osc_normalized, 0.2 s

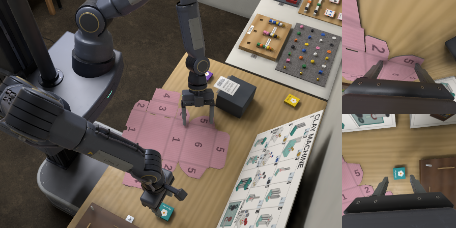R 540 -208 868, 17 0 -98, 0 -100 -1, 60. L 494 154 798, 26 -44 -86, 86 52 0, 90. Base. Camera 729 -531 1896, -25 50 -83, 89 45 0

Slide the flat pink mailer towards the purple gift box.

[0.000, 0.000, 0.000, 0.000, 0.000, 0.000, -0.09, -0.020, 0.007, 0.000, 0.009, 0.000, 0.042, -0.64, 0.000, 0.000, 0.000]
